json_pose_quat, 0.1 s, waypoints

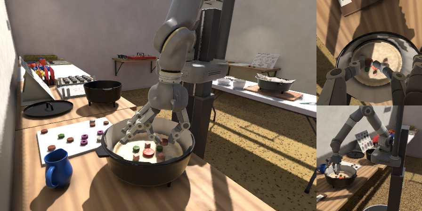R 455 281 156, 2 -2 -100, 80 -60 3, 22, tips 0 -25 176, 30 120 161, 0 21 178, -30 120 161. Base. Camera 810 601 439, -66 -66 -35, -72 70 5
{"arm": {"position": [0.455, 0.281, 0.156], "rotation": [0.015, 0.894, 0.449, 0.003], "gripper": 0.022, "thumb": [0.000, -0.025, 0.176], "index": [0.030, 0.120, 0.161], "middle": [0.000, 0.021, 0.178], "ring": [-0.030, 0.120, 0.161]}, "base": [0.000, 0.000, 0.000]}

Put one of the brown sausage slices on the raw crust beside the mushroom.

{"arm": {"position": [0.455, 0.284, 0.151], "rotation": [0.013, 0.896, 0.444, 0.004], "gripper": 0.019, "thumb": [0.000, -0.024, 0.176], "index": [0.030, 0.120, 0.160], "middle": [0.000, 0.019, 0.178]}}
